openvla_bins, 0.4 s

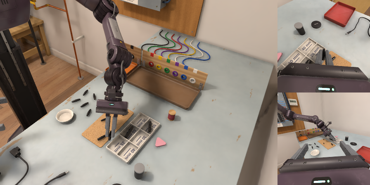R -425 64 634, 92 -18 35, 38 63 -68, 110. L -104 150 748, -9 100 -4, -100 -8 4, 9. Camera 1455, 3 -73 -68

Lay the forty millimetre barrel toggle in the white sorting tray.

128 128 128 128 128 128 255 172 151 113 128 109 109 1
